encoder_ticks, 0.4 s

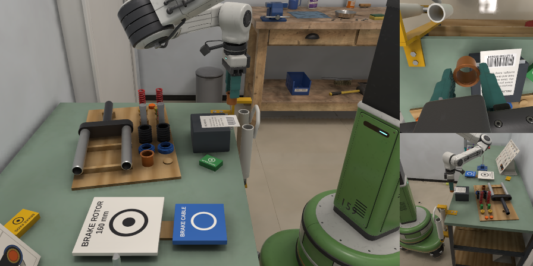R joints 18 65 114 125 -56 -87 43, 334 -270 145, 0 0 -100, 23 97 0, 38. Torso joints 597. Base. Camera 840 590 558, -36 -79 -49, -91 42 0
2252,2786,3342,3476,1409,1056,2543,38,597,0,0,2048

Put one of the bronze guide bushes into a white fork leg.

2429,2719,3322,3365,1450,1068,2567,28,596,0,0,2048
